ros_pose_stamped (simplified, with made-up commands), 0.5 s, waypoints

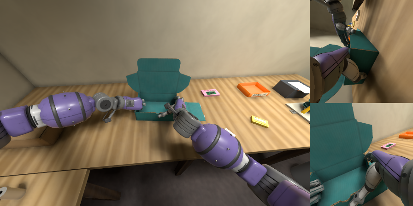R 535 -70 58, 51 50 -70, 75 -66 8, 96, tips 15 -31 112, 21 122 114, 4 123 114, -12 124 111. L 570 90 22, 65 -11 -75, 7 99 -9, 4, tips 17 -32 124, 22 -50 125, 4 -51 124, -14 -52 123. Base. Head 0 46. Camera 162 -1 475, 69 0 -72, 0 -100 0
right_pose: {position: {x: 0.5354, y: -0.0703, z: 0.0580}, orientation: {x: -0.834, y: -0.395, z: -0.364, w: 0.125}}
right_gripper: {position: 0.0960}
right_thumb: {thumb_x: 0.0152, thumb_y: -0.0310, thumb_z: 0.1118}
right_index: {index_x: 0.0215, index_y: 0.1217, index_z: 0.1136}
right_middle: {middle_x: 0.0037, middle_y: 0.1232, middle_z: 0.1142}
right_ring: {ring_x: -0.0123, ring_y: 0.1238, ring_z: 0.1109}
left_pose: {position: {x: 0.5705, y: 0.0899, z: 0.0225}, orientation: {x: 0.020, y: 0.936, z: -0.054, w: 0.347}}
left_gripper: {position: 0.0035}
left_thumb: {thumb_x: 0.0165, thumb_y: -0.0322, thumb_z: 0.1240}
left_index: {index_x: 0.0218, index_y: -0.0500, index_z: 0.1251}
left_middle: {middle_x: 0.0043, middle_y: -0.0513, middle_z: 0.1241}
left_ring: {ring_x: -0.0135, ring_y: -0.0517, ring_z: 0.1226}
base: {forward: 0.0000, left: 0.0000, turn_left: 0.000}
head: {pan: -0.001, tilt: 0.804}

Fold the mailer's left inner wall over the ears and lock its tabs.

right_pose: {position: {x: 0.5366, y: -0.0707, z: 0.0551}, orientation: {x: -0.836, y: -0.391, z: -0.361, w: 0.131}}
right_thumb: {thumb_x: 0.0152, thumb_y: -0.0290, thumb_z: 0.1128}
right_index: {index_x: -0.0004, index_y: 0.1367, index_z: 0.0975}
right_middle: {middle_x: 0.0156, middle_y: 0.1026, middle_z: 0.1190}
right_ring: {ring_x: -0.0122, ring_y: 0.1239, ring_z: 0.1108}
left_pose: {position: {x: 0.5700, y: 0.0934, z: 0.0199}, orientation: {x: 0.023, y: 0.932, z: -0.052, w: 0.357}}
left_gripper: {position: 0.0000}
left_thumb: {thumb_x: 0.0197, thumb_y: -0.0677, thumb_z: 0.1078}
left_index: {index_x: 0.0183, index_y: -0.0297, index_z: 0.1147}
left_middle: {middle_x: 0.0049, middle_y: -0.0425, middle_z: 0.1196}
left_ring: {ring_x: -0.0119, ring_y: -0.0444, ring_z: 0.1193}
base: {forward: -0.0001, left: 0.0000, turn_left: 0.000}
head: {pan: 0.000, tilt: 0.804}
